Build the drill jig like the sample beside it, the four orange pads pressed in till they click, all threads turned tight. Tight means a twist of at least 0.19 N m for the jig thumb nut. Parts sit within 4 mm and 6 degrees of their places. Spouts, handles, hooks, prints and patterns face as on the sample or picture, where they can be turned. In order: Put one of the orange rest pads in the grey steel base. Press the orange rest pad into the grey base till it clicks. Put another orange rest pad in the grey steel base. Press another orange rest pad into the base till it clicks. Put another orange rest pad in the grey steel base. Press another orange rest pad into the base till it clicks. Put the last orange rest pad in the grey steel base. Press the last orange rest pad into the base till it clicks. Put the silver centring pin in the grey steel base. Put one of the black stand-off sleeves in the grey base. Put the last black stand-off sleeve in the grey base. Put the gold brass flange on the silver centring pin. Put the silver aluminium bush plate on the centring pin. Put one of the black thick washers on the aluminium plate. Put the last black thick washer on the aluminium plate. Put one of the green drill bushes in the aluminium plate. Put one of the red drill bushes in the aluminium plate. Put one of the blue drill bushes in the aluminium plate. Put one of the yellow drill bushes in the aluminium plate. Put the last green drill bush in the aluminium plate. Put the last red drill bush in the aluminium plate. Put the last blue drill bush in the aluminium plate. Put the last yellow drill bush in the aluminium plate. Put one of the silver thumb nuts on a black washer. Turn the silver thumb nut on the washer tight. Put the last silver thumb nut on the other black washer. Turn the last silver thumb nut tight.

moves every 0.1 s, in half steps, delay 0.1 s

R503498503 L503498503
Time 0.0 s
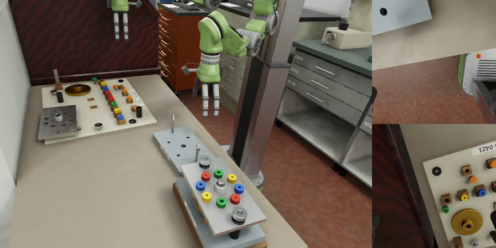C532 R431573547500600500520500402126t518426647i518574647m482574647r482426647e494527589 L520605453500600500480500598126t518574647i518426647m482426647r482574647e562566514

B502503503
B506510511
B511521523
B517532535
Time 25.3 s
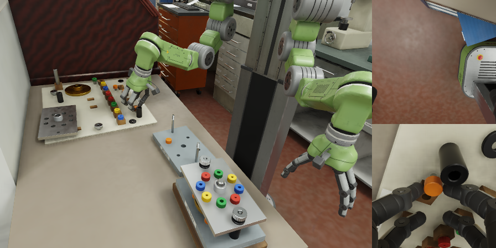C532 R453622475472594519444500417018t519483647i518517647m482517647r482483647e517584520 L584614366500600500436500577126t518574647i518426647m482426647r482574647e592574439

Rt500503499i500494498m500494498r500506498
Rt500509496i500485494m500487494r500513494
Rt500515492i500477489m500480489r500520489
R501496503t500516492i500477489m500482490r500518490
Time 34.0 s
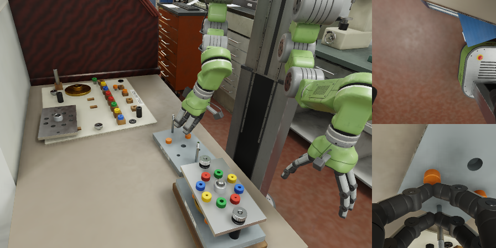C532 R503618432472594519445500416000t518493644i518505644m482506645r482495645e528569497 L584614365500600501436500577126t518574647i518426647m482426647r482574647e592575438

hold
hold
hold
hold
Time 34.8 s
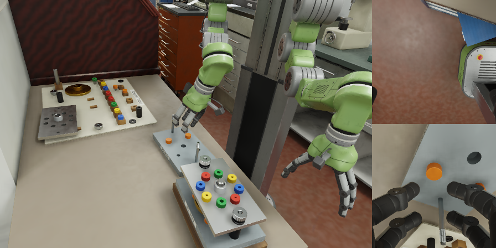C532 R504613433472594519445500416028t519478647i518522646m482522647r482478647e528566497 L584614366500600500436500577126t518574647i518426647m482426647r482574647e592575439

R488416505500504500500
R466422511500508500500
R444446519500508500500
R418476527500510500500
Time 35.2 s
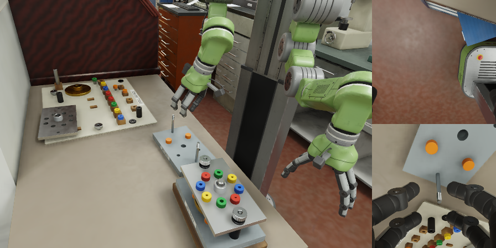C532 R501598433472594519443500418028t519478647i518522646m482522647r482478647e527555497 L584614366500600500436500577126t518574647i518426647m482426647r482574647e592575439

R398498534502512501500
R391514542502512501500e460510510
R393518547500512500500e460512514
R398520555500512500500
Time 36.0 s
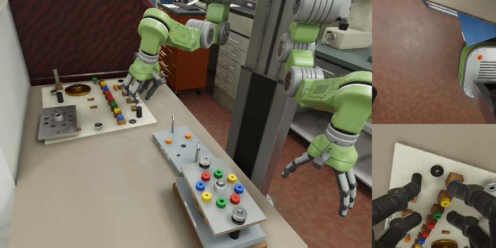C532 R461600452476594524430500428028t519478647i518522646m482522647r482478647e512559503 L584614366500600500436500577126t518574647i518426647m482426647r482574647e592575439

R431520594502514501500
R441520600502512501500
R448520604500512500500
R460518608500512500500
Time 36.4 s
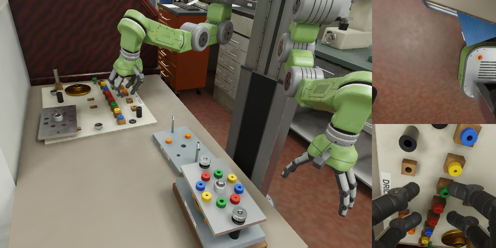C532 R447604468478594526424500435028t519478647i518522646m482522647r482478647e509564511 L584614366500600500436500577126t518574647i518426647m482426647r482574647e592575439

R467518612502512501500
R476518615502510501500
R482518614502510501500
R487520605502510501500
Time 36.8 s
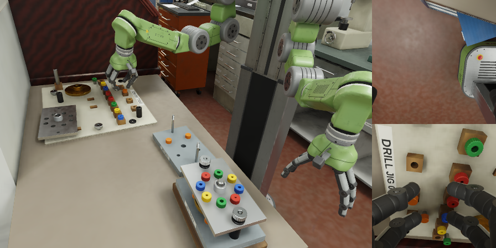C532 R439609493481594527419500442028t519478647i518522646m482522647r482478647e510569522 L584614366500600500436500577126t518574647i518426647m482426647r482574647e592575439

R489524588502508501500
R495526557
R498524529500502500500
R500516509500502500500
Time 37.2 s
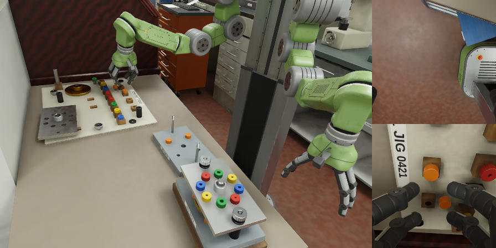C532 R436613510482594528416500446028t519478647i518522646m482522647r482478647e514573528 L584614366500600500436500577126t518574647i518426647m482426647r482574647e592575438

hold
hold
hold
R502510501
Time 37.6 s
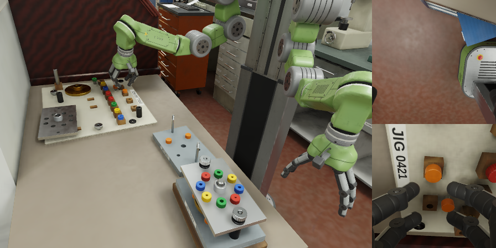C532 R436616512482594529415500447028t519478647i518522646m482522647r482478647e514574529 L584614366500600500436500577126t518574647i518426647m482426647r482574647e592575438

R502522501
R502526501
R502522501t500503500i500498500m500497500r500503500
R501514503t500505500i500495500m500495500r500508500
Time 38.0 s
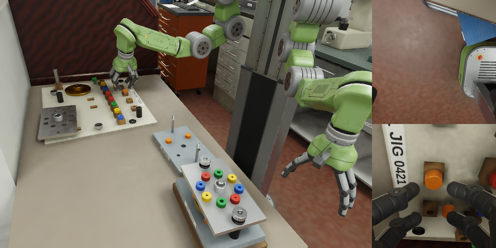C532 R436618512482594529415500447028t519478647i518522646m482522647r482478647e514576529 L584614366500600500436500577126t518574647i518426647m482426647r482574647e592575439

R501508503m500495500r500510500
Rt500505500i500495500m500494500r500505500
Rt500505500i500495500m500494500r500504500
Rt500505500i500495500r500502500
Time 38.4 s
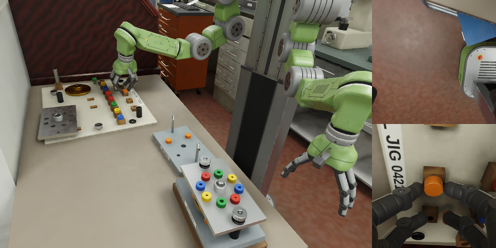C532 R436621512482594529415500447018t519483647i518517646m482517647r482486647e515577529 L584614366500600500436500577126t518574647i518426647m482426647r482574647e592575439

Rt500503499i500494498m500495498r500506498
R502500501t500509496i500485494m500487494r500514494
R502498501t500515493i500477489m500481490r500521490
R502486501t500514493i500480490m500485492r500516492
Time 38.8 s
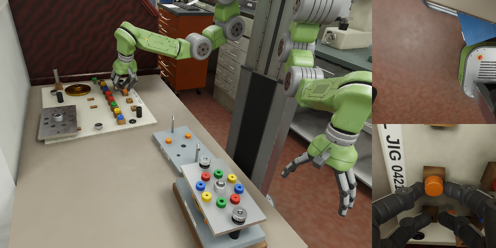C532 R436621512482594529415500447015t519484647i518516647m482510645r482491645e515577529 L584614366500600500436500577126t518574647i518426647m482426647r482574647e592575439

R501472503t500516493i500478490m500486493r500514493
R501466503r500514493
R501470503t500517492i500476489m500484492r500516492
R502482501
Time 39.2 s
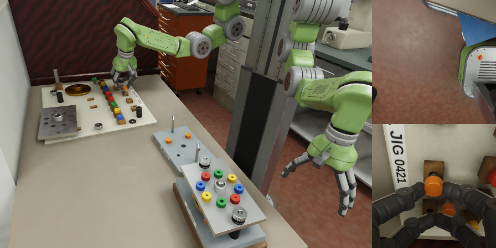C532 R436617512482594529415500447013t519485646i518515646m482506643r482495643e514575529 L584614366500600500436500577126t518574647i518426647m482426647r482574647e592575439

hold
hold
hold
R504482497
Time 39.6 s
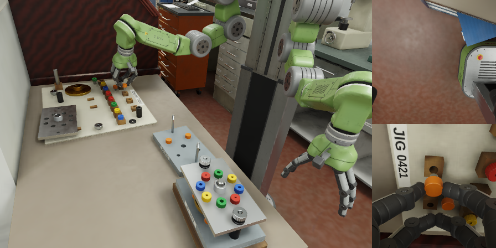C532 R436615512482594529415500447013t519485646i518515646m482506643r482496643e514574529 L584614366500600500436500577126t518574647i518426647m482426647r482574647e592575439

R509464489500498500500
R522452464e500482488
R539454439500496500500e502486480
R549464417500492500500e504488477
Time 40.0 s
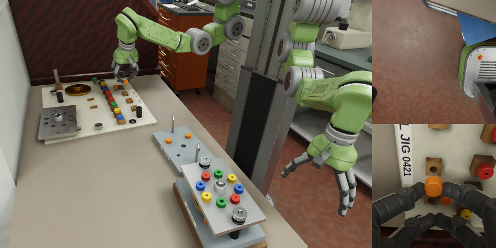C532 R439608507481594528416500446013t519485646i518515646m482506643r482496643e514572528 L584614366500600500436500577126t518574647i518426647m482426647r482574647e592575439

R555478407500490500500
R558490402500490500500
R559496403500490500500
R559498403501490498500
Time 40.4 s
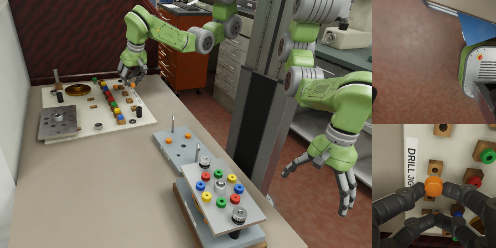C532 R450604487479594528420500440013t519485646i518515646m482506643r482496643e515569523 L584614366500600500436500577126t518574647i518426647m482426647r482574647e592575439

R559500403498492499500
R559500403498492499500
R559500403498492499500e502484451
R558498402498492499500e502482444
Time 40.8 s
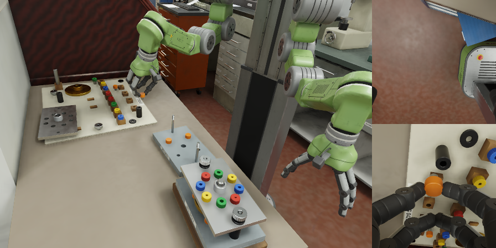C532 R462604467478594527424500435013t519485646i518515646m482506643r482496643e516567514 L584614366500600500436500577126t518574647i518426647m482426647r482574647e592575439

R557498403498490499500e504480440
R558500404498490499500
R559498403498492499500
R559500403498492499500
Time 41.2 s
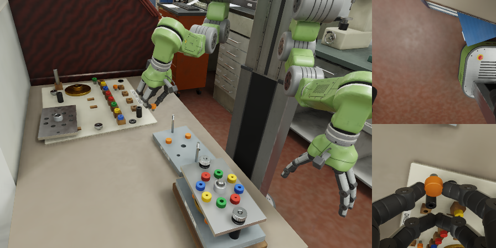C532 R473604449476594526428501431013t519485646i518515646m482506643r482496643e517563502 L584614366500600500436500577126t518574647i518426647m482426647r482574647e592574439

R557500403498490499500
R557504403497488501500
R556508405497488501500
R554518409498490499500
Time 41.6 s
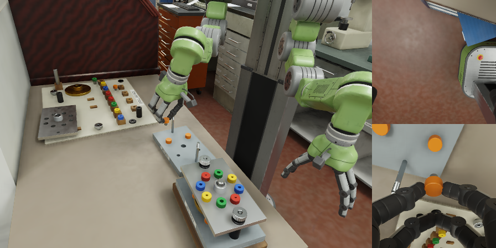C532 R487605426474593525433501426013t519485646i518515646m482506643r482496643e519561486 L584614366500600500436500577126t518574647i518426647m482426647r482574647e592574439

R549530417
R536542440496496500500
R519546467496496500500
R506540490
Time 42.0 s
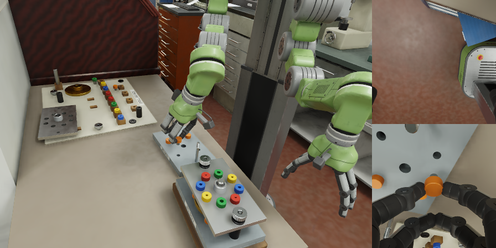C532 R496612410473593524436501423013t519485646i518515646m482506643r482496643e523561472 L584614365500600500436500577126t518574647i518426647m482426647r482574647e592574439

R500528500
hold
R498504503
hold
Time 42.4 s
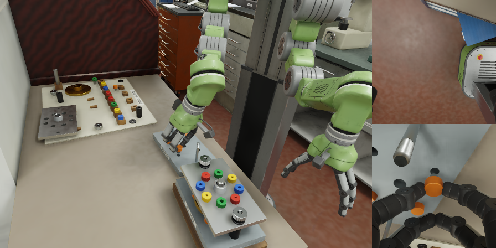C532 R496617409473594523437501423013t519485646i518515646m482506643r482496643e523564471 L584614366500600500436500577126t518574647i518426647m482426647r482574647e592574439

hold
R501504503
R502508501
R501510503
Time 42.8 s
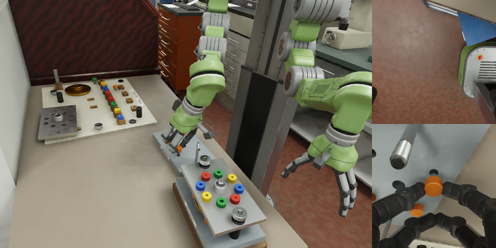C532 R496618409473594523436501423013t519485646i518515646m482506643r482496643e523565471 L584614366500600500436500577126t518574647i518426647m482426647r482574647e592574439

R501508503500498500500
R500508504
R501504503500500500500
R501502503
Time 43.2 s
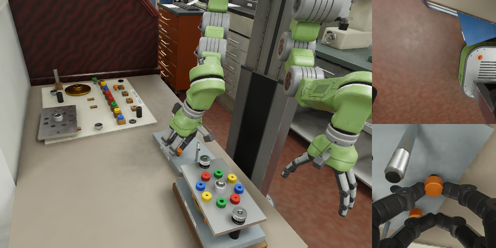C532 R496620409473594523437501422013t519485646i518515646m482506643r482496643e523566471 L584614366500600500436500577126t518574647i518426647m482426647r482574647e592574439

hold
hold
hold
hold
hold
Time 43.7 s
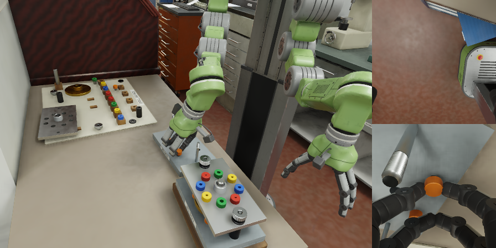C532 R496620409473594523437501423013t519485646i518515646m482506643r482496643e523566471 L584614366500600500436500577126t518574647i518426647m482426647r482574647e592574439

R500498504
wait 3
R500502504
R500506504t500513494i500482492m500488494r500512494
Rt500504498i500494498m500496498r500504498
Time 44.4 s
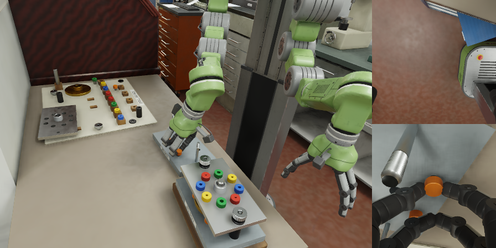C532 R496620409473594523437501422013t519485646i518515646m482506643r482496643e523566471 L584614366500600500436500577126t518574647i518426647m482426647r482574647e592574439

R501498503t500499500i500501500m500501500r500499500
Rt500499500i500501500m500501500r500499500
Rt500499500i500502500m500502500r500498500
R500496504t500498500i500502500m500502500r500498500
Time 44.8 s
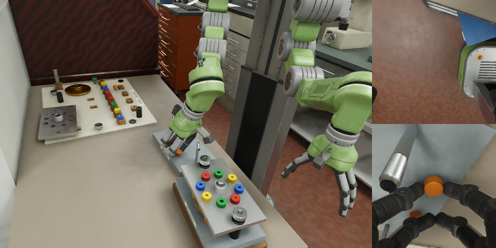C532 R496621409473594523437501423017t519483646i518517646m482508644r482494644e523566471 L584614366500600500436500577126t518574647i518426647m482426647r482574647e592574439

R500494504t500495500i500505500m500507501r500493501
R501490503t500495500m500509502r500489502
R503484504t500497500i500502500m500509502r500489502
R503482502i500501500m500507502r500491502
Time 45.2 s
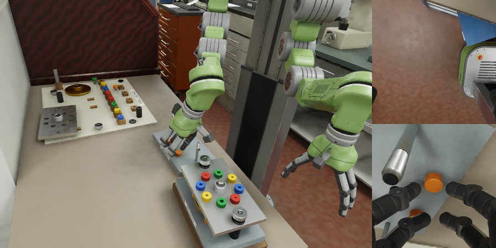C532 R496620409473594523437501423026t519479646i518521646m482515645r482486645e523566471 L584614366500600500436500577126t518574647i518426647m482426647r482574647e592574439

R501484503t500503500i500497500m500500501r500500501
R501488503t500505500i500495500m500497501r500503501
R501492503
R501496503t500505500i500495500m500495500r500504500
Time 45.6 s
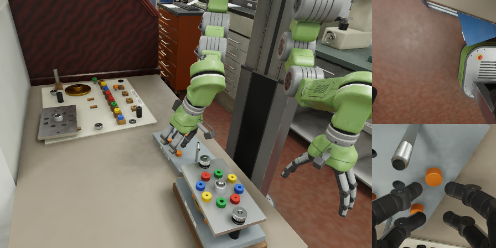C532 R496617409473594523437501422021t519482646i518518646m482517647r482484647e523565471 L584614366500600500436500577126t518574647i518426647m482426647r482574647e592574439

Rt500505500i500495500m500495500r500505500
Rt500505500i500495500m500495500r500505500
R500500504t500505500i500495500m500495500r500505500
Rt500505500i500495500m500495500r500505500
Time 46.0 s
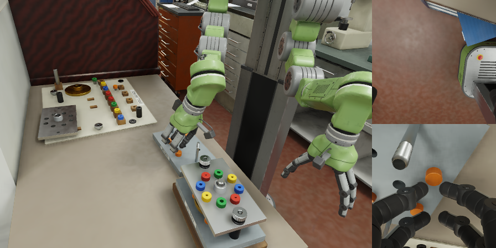C532 R496617409473594523437501422009t519488646i518513647m482512647r482488647e523564471 L584614366500600500436500577126t518574647i518426647m482426647r482574647e592574439

R500502504t500505500i500495500m500495500r500505500
R501508503t500505500i500495500m500495500r500505500
R501516503t500505500i500495500m500496500r500504500
R501518503t500503499i500495498m500494498r500506498
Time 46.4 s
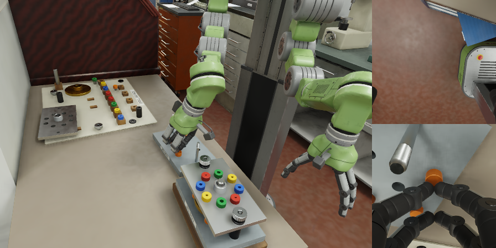C532 R496618409473594523437501423000t519493647i518508647m482507647r482493647e523565471 L584614366500600500436500577126t518574647i518426647m482426647r482574647e592574439

R502522505t500506497i500492496m500490495r500509495
R501528507r500509495
R499530506
R497532505
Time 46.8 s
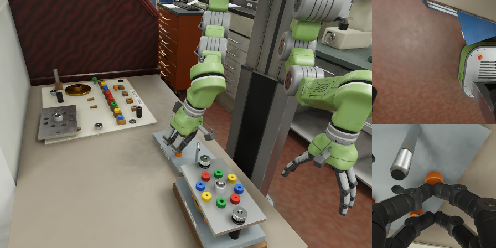C532 R496619408473594521437500422000t517493646i518505645m482506647r482494646e523565471 L584613366500600500436500577126t518574647i518426647m482426647r482574647e592574439

R497534505
R496538507
R496540507
R496542507
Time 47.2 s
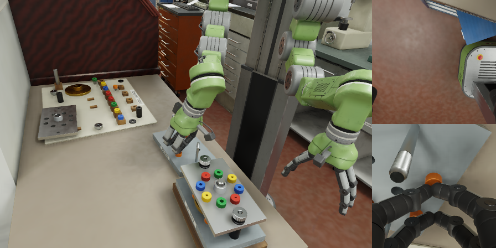C532 R497619408474594521437500422000t517492646i518504644m482505646r482494646e523565470 L584613367500600500436500577126t518574647i518426647m482426647r482574647e592574439

R496544507
hold
R496544507
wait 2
R496532507
R496518507t501507498i500496499m500492496
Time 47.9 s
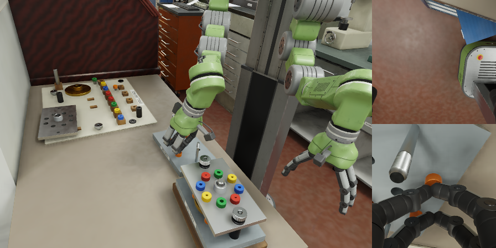C532 R497619408474594520437500422000t516492645i518504644m482505646r482494646e523565470 L585613367500600500436500577126t518574647i518426647m482426647r482574647e592574439

R496502507t501501500i500501501m500498498r500503498
R496486507t501492501i500511502m500509500r500492500
R499474506t501486501i500517502m500516500r500485500
R501468507t501487501i500516502r500485501
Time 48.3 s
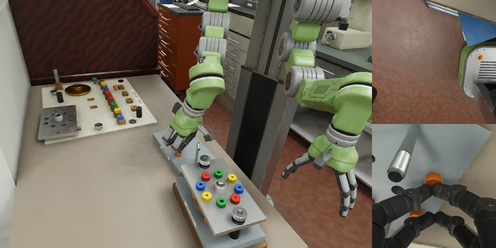C532 R496618408474594523437501422000t517491646i518506645m482507646r482493646e523565471 L584614365500600501436500577126t518574647i518426647m482426647r482574647e592574438

R504480509t501492500
Ri500505500
R501498503
Rm500501500r500499500
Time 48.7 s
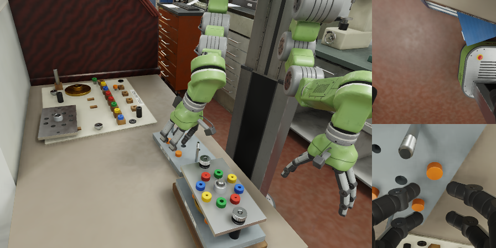C532 R496614409473594523437501422027t518478647i518522647m482521646r482479647e523564471 L584614366500600500436500577126t518574647i518426647m482426647r482574647e592574439

hold
hold
R499480506500496500500
R493462508500492500500
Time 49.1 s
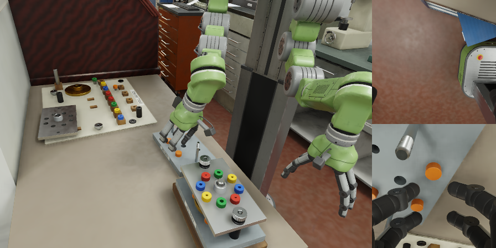C532 R496614409473594523437501422028t518478647i518522646m482522646r482478647e523564471 L584614366500600500436500577126t518574647i518426647m482426647r482574647e592574439

R478450515502488501500
R460454526502486501500
R445468533501480503500
R434486539503472504500
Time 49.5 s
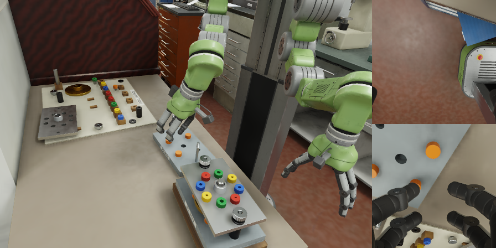C532 R492606411471593521443501418028t518478647i518522646m482522646r482478647e522561473 L584614366500600500436500577126t518574647i518426647m482426647r482574647e592574439

R420498549503468504500
R408502558503468504500
R403506567503468504500
R405506571502466505500
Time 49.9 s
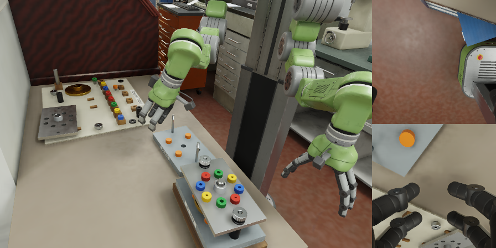C532 R476605420466593515462501408028t518478647i518522646m482522646r482478647e517566483 L584614366500600500436500577126t518574647i518426647m482426647r482574647e592574439

R409506575500464504500
R413506582500462504500
R417506586502460505500
R421506591502460505500
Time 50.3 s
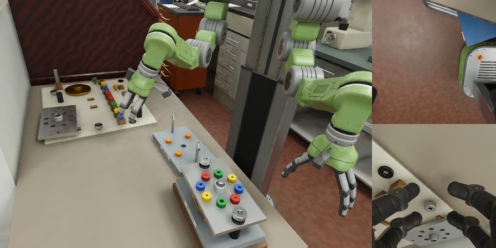C532 R456606434460592505487500401028t518478647i518522646m482522646r482478647e512575497 L584614366500600500436500577126t518574647i518426647m482426647r482574647e592574439

R426506594500460504500
R433508598500460504500
R440508602499460506500
R446506605499462506500
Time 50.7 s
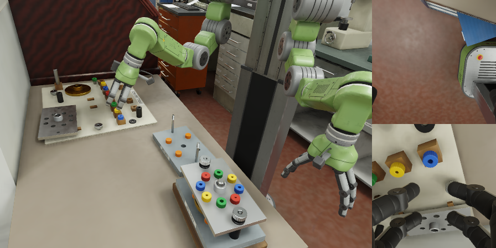C532 R441607453458590493516500401028t518478647i518522646m482522646r482478647e511583512 L584614366500600500436500577126t518574647i518426647m482426647r482574647e592574439

R452506610500462504500
R459508613500462504500
R465508616500464504500
R469508616498464503500
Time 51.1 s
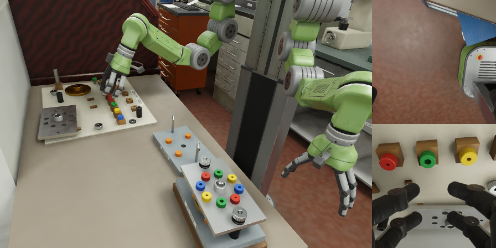C532 R431608472458589482540500408028t518478647i518522646m482522646r482478647e514587526 L584614366500600500436500577126t518574647i518426647m482426647r482574647e592574439

R475506617498466503500
R483506616498468503500
R489506604498470503500
R491506589499472502500
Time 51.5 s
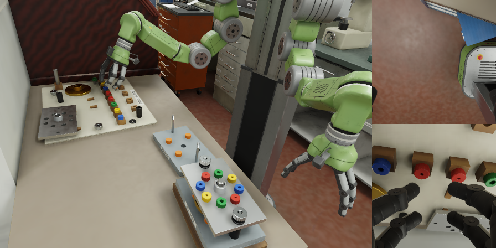C532 R425610498463587469564499423028t518478647i518522646m482522646r482478647e516588534 L584614366500600500436500577126t518574647i518426647m482426647r482574647e592574439

R493510577501478503500
R494514563502486501500
R499520543502492501500
R499520522500496500500
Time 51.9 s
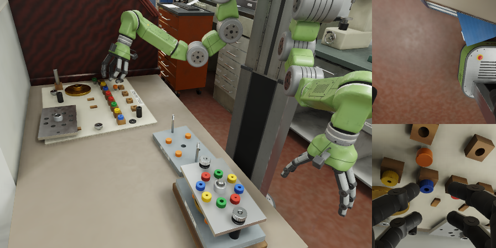C532 R424612514467587462575500434028t518478647i518522646m482522646r482478647e515588538 L584614366500600500436500577126t518574647i518426647m482426647r482574647e592574439

R501514507
R501504503
hold
hold
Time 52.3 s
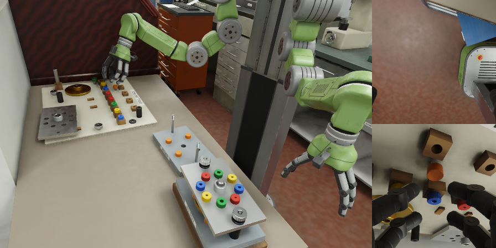C532 R423615517468587462576500435028t518478647i518522646m482522646r482478647e515589539 L584614366500600500436500577126t518574647i518426647m482426647r482574647e592574439

hold
hold
R503500499
R501500498
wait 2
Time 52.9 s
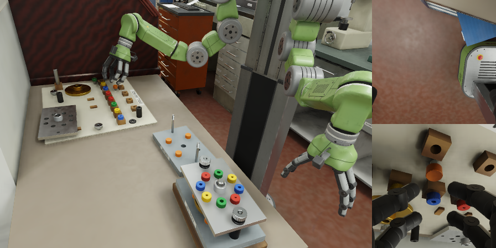C532 R423615517468587462576500435028t518478647i518522646m482522646r482478647e516589539 L584614366500600500436500577126t518574647i518426647m482426647r482574647e592574439

hold
R502510501
R502520501
R502524501
R501520503t500503500i500498500m500498500r500503500
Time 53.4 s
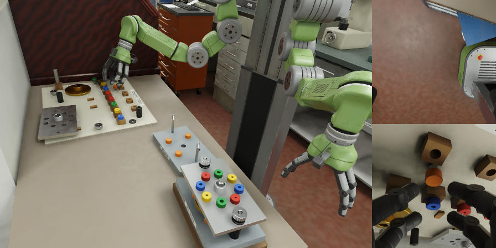C532 R423618516468587462576500435028t518478647i518522646m482522646r482478647e516589539 L584614366500600500436500577126t518574647i518426647m482426647r482574647e592574439

R502516501t500505500i500492500m500492500r500506500e504512500
R502508501i500490500m500490500e500512500 Le500500500
R502502501t500505500i500496500m500495500r500506500
Rt500505500i500495500m500496500r500505500
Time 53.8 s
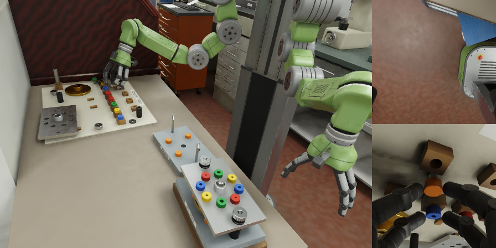C532 R423621516468587462576500435018t518482647i518516647m482515647r482483647e517591539 L584614366500600500436500577126t518574647i518426647m482426647r482574647e592574439

Rt500504498i500495498m500496498r500505498
Rt500509496i500484493m500487494r500513494
Rt500514493i500476488m500479489r500520489
R502498501t500516493i500475488m500481490r500519490
